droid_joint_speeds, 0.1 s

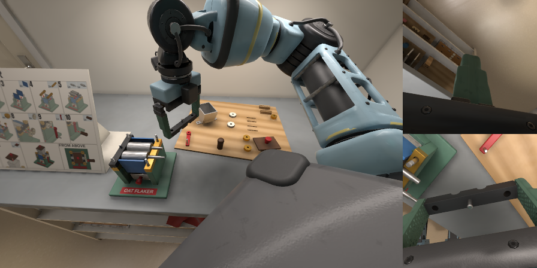R joints 144 47 -92 114 -69 98 56, 442 -209 152, 0 -1 -100, 20 -98 1, 103. L joints 166 69 -98 113 120 -115 34, 374 362 247, 0 0 -100, 26 97 0, 0. Torso joints 361. Base. Head -42 44. Camera 191 -55 386, 54 -48 -69, -67 -75 0

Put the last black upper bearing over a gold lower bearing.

[-0.16, -0.70, 0.21, -0.26, -0.02, 0.01, -0.97, 0.15, 0.00, 0.00, 0.00, 0.00, 0.00, 0.00, 0.00, 1.00, 0.000, 0.000, 0.000, 0.00, 0.00, 0.00]
